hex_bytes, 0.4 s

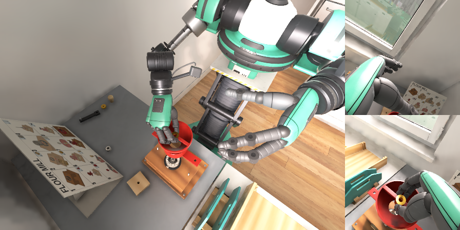R 29 466 247, 37 92 -14, -36 0 -93, 15, tips 15 31 124, 24 61 125, 5 61 125, -10 43 56, -22 41 51. L 111 241 164, -90 35 25, 25 -4 97, 96, tips 15 12 123, 21 -106 124, 4 -106 125, -13 -107 122, -28 -104 102. Base. Camera 775, 4 82 57, 100 -5 0

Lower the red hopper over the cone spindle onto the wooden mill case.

732813A798107FA7C9FE8800800800800800800800800800800800800800800800800800800800800800000800800800800800800800800800800800800800800800800800800
